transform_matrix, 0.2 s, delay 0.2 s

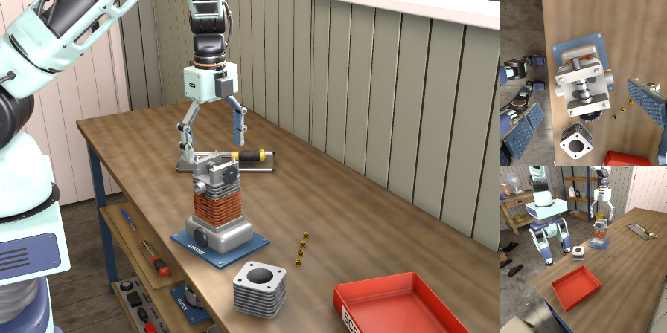R 429 225 229, 0 1 -100, 94 35 0, 123. Base. Camera 97 -823 680, 33 85 -41, 93 -38 -3
matrix: -0.354 0.935 -0.005 0.429 0.935 0.354 0.006 0.225 0.007 -0.002 -1.000 0.229; gripper: 0.123
base: 0.000 0.000 0.000

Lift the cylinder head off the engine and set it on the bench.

matrix: -0.354 0.935 -0.004 0.429 0.935 0.354 0.006 0.225 0.007 -0.001 -1.000 0.176
